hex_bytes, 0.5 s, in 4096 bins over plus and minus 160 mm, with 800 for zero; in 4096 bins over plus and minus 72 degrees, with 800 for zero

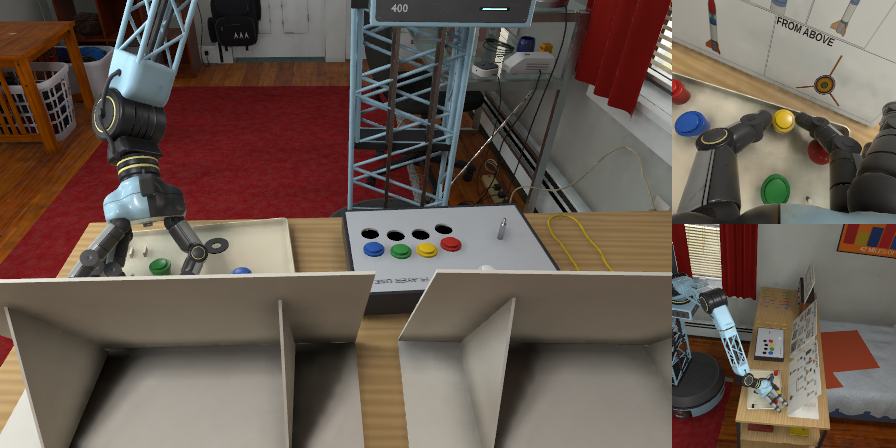R -251 502 514, 25 65 -72, -92 -8 -39, 30, tips 0 -28 176, 30 124 157, 0 26 178, -30 124 157. Camera 537, 0 59 81, 100 0 0

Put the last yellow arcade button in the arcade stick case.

A106B86337B87FA83EE7780083C7F98007AC8418007DE8018007A9835
